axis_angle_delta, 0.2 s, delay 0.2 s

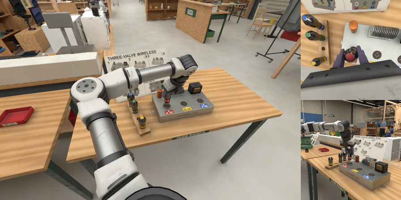R 796 -25 157, 32 27 -91, 66 -75 0, 36. Base. Head 6 42. Camera 253 9 591, 74 8 -67, 11 -99 0

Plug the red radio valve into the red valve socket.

position: 0.1 -0.1 -1.0; rotation: 0.70 0.07 0.71 0.7; gripper: 0.0
base: 0.0 0.0 0.0
